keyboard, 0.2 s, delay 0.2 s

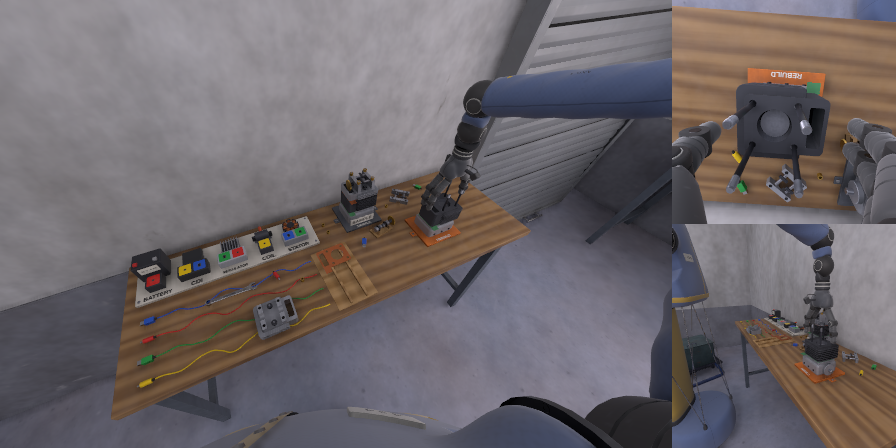R 405 629 709, 1 100 0, -91 2 -42, 142, tips 0 -83 177, 15 82 178, -15 82 178. Base. Head -4 47. Camera 808, 0 74 67, 100 0 0

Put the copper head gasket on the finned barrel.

> a24 r17 s9
